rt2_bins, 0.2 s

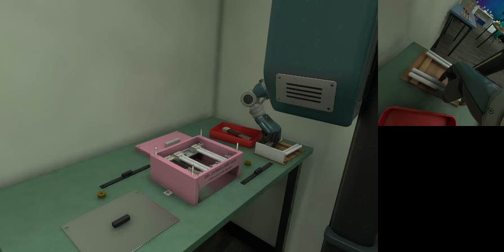R 306 -472 832, 2 -17 -98, -100 7 -3, 12, tips 15 28 124, 15 65 126, 7 45 62, -10 42 57, -21 39 53. Camera -114 592 1322, 60 -71 -36, -76 -65 3

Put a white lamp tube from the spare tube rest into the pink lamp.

0 128 128 140 128 128 128 255 128 128 128 128 128 128 128 128 128 128 128 128 128 128 128
